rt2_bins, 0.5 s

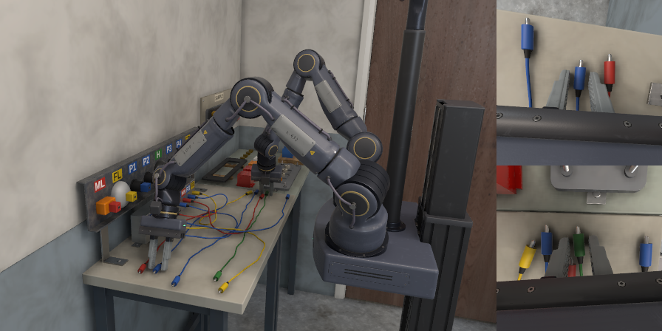R 404 -331 15, 4 -40 -92, -99 -11 0, 24. L 544 306 15, -3 41 -91, 100 6 0, 24. Base. Camera 81 1189 571, 24 -93 -28, -96 -26 3

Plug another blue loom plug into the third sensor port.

0 128 128 128 128 128 128 255 128 128 128 128 128 128 254 128 128 128
